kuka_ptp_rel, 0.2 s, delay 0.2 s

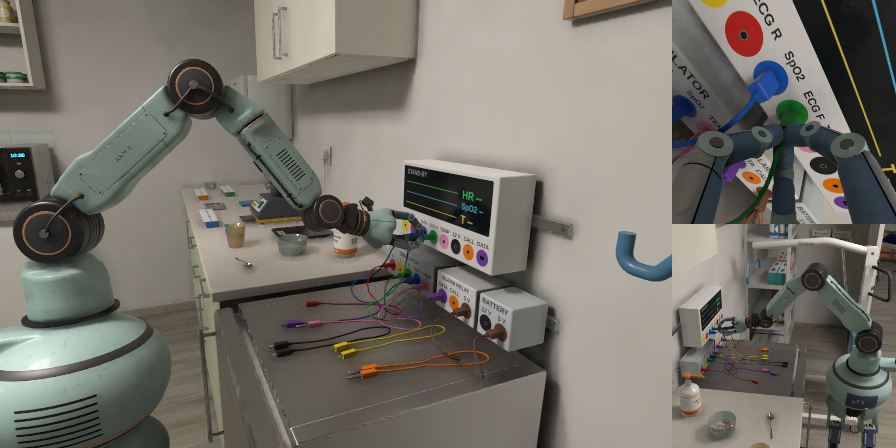R joints 102 42 103 158 38 -99, -129 -735 209, 0 -95 -31, -86 -15 48, 1, tips 0 -9 145, 7 4 144, -7 4 145. Torso joints 281. Base. Camera -951 -199 483, 90 -36 -24, -37 -93 0

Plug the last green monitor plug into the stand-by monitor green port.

PTP_REL {A1 -0.10, A2 0.37, A3 -0.57, A4 0.04, A5 -0.23, A6 0.04}
GRIP(6.0)
SET_thumb({thumb_x 0.0, thumb_y 1.6, thumb_z -1.1})
SET_index({index_x -1.7, index_y -1.6, index_z -2.3})
SET_middle({middle_x 2.5, middle_y -1.0, middle_z -2.1})
